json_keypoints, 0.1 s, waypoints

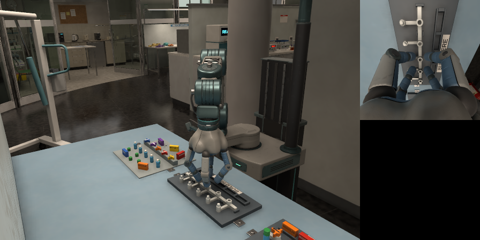R 481 298 61, 0 0 -100, -73 69 0, 36, tips 0 -27 158, 27 0 157, 0 27 157, -27 0 157. Base. Camera 928 916 502, -47 -82 -32, -86 51 -3
{"arm": {"points": [481.5, 297.5, 181.1, 501.6, 278.6, 61.1, 461.2, 316.8, 61.2], "thumb": [0.0, -27.2, 157.5], "index": [27.1, 0.0, 157.2], "middle": [0.0, 27.4, 157.2], "ring": [-27.4, 0.0, 157.3]}, "base": [0.0, 0.0, 0.000]}

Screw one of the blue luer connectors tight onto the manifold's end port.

{"arm": {"points": [495.9, 243.8, 210.0, 510.1, 226.3, 90.0, 481.3, 261.3, 90.0], "thumb": [0.0, -20.5, 156.1], "index": [20.1, 0.0, 155.2], "middle": [0.0, 19.9, 155.2], "ring": [-19.5, 0.0, 155.3]}, "base": [0.0, 0.0, -0.001]}
